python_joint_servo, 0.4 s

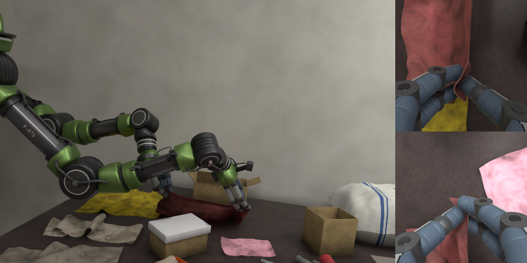R joints 34 40 74 45 -75 96, 734 -559 95, 48 -22 -85, -69 -69 -21, 0, tips 0 -5 147, 12 5 148, -12 7 148. L joints -50 56 50 27 -83 86, 559 -385 96, 43 -16 -89, -69 -69 -21, 0, tips 0 5 147, 12 -6 147, -12 -7 148. Torso joints 346. Camera 80 -1264 444, 55 83 -14, 84 -54 8
right.servo_j([0.596, 0.702, 1.294, 0.789, -1.309, 1.684])
right.gripper.move(0.000)
right.move_thumb(0.000, -0.005, 0.147)
right.move_index(0.012, 0.005, 0.148)
right.move_middle(-0.012, 0.007, 0.148)
left.servo_j([-0.879, 0.980, 0.874, 0.472, -1.440, 1.504])
left.gripper.move(0.000)
left.move_thumb(0.000, 0.005, 0.147)
left.move_index(0.012, -0.006, 0.147)
left.move_middle(-0.012, -0.007, 0.148)
torso.move(0.346)

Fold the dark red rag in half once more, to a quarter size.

right.servo_j([0.635, 0.678, 1.290, 0.834, -1.306, 1.640])
right.move_thumb(0.000, 0.007, 0.141)
right.move_index(0.012, -0.006, 0.143)
right.move_middle(-0.012, -0.002, 0.144)
left.servo_j([-0.915, 0.980, 0.835, 0.444, -1.393, 1.513])
left.move_thumb(0.000, -0.007, 0.141)
left.move_index(0.012, 0.002, 0.144)
left.move_middle(-0.012, 0.004, 0.144)
